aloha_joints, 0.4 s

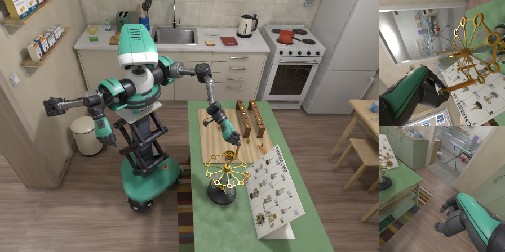R joints 97 116 -58 134 93 -81 56, 330 -398 380, 12 22 -97, 86 -50 -1, 16, tips 15 25 125, 15 68 125, 6 44 74, -10 40 66, -21 38 59. L joints 110 17 -108 65 54 -40 -3, 752 70 342, 70 46 -55, -56 83 -1, 3, tips 16 -33 125, 16 -56 126, 7 -45 63, -10 -43 57, -22 -42 52. Torso joints 289. Base. Camera 1152 -787 1278, -48 55 -68, 73 68 4
[1.925, 0.303, -1.878, 1.133, 0.942, -0.704, -0.051, 0.03, 0.016, -0.033, 0.125, 0.016, -0.056, 0.126, 0.007, -0.045, 0.063, -0.010, -0.043, 0.057, -0.022, -0.042, 0.052, 1.688, 2.022, -1.018, 2.347, 1.621, -1.413, 0.974, 0.16, 0.015, 0.025, 0.125, 0.015, 0.068, 0.125, 0.006, 0.044, 0.074, -0.010, 0.040, 0.066, -0.021, 0.038, 0.059, 0.289, 0.000, 0.000, 0.000]

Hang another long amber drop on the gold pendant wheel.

[1.912, 0.312, -1.885, 1.159, 0.896, -0.706, -0.013, 0.00, 0.017, -0.042, 0.122, 0.017, -0.048, 0.123, 0.007, -0.045, 0.063, -0.010, -0.043, 0.056, -0.021, -0.042, 0.051, 1.687, 2.022, -1.018, 2.347, 1.620, -1.413, 0.974, 0.16, 0.015, 0.025, 0.125, 0.015, 0.068, 0.125, 0.006, 0.043, 0.074, -0.010, 0.040, 0.066, -0.021, 0.038, 0.059, 0.289, 0.000, 0.000, 0.000]
